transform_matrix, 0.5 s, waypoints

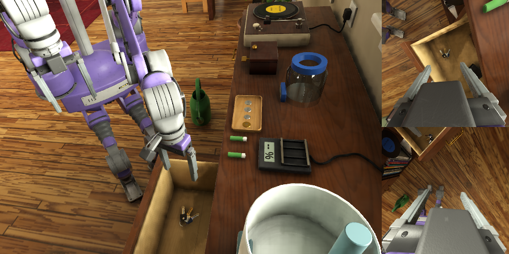R 387 -144 937, 0 0 -100, 0 -100 0, 80. L 601 3 742, 1 0 -100, 89 45 1, 75. Camera 1012 -152 1314, -64 33 -69, 55 83 -12
right matrix: 1.000 0.000 0.000 0.387 0.000 -1.000 0.000 -0.144 0.000 0.000 -1.000 0.937; gripper: 0.080
left matrix: -0.446 0.895 0.006 0.601 0.895 0.446 0.000 0.003 -0.003 0.006 -1.000 0.742; gripper: 0.075

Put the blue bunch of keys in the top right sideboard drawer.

right matrix: 1.000 0.000 0.000 0.387 0.000 -1.000 -0.001 -0.144 0.000 0.001 -1.000 0.937
left matrix: -0.445 0.895 0.007 0.601 0.895 0.445 0.002 0.003 -0.001 0.007 -1.000 0.761
